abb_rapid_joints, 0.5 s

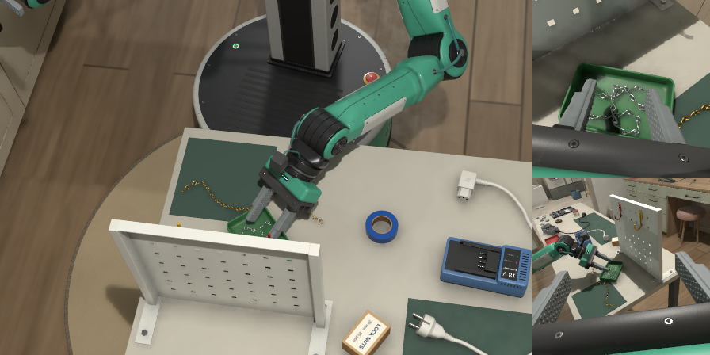R joints 53 24 1 88 -88 89 -36, 664 -237 1216, 32 93 -19, 95 -32 1, 110. L joints 29 30 -22 96 -139 60 -12, 714 238 877, 71 -35 -61, -53 -84 -14, 52. Torso joints 607. Camera 1369 627 2332, -45 -25 -86, -35 93 -9
T_ROB_R: MoveAbsJ [53.0,23.9,0.9,88.3,-87.8,89.0,-35.8], vmax, fine, tool0;
T_ROB_R: g_MoveTo 110.0;
T_ROB_L: MoveAbsJ [29.3,29.9,-22.3,96.3,-139.0,60.4,-11.6], vmax, fine, tool0;
T_ROB_L: g_MoveTo 52.0;
Set_torso [607.2];

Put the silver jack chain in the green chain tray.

T_ROB_R: MoveAbsJ [53.2,23.9,0.9,88.3,-87.9,89.0,-35.8], vmax, fine, tool0;
T_ROB_L: MoveAbsJ [32.3,33.6,-18.9,105.5,-135.7,70.6,-7.4], vmax, fine, tool0;
T_ROB_L: g_MoveTo 68.0;
Set_torso [606.1];
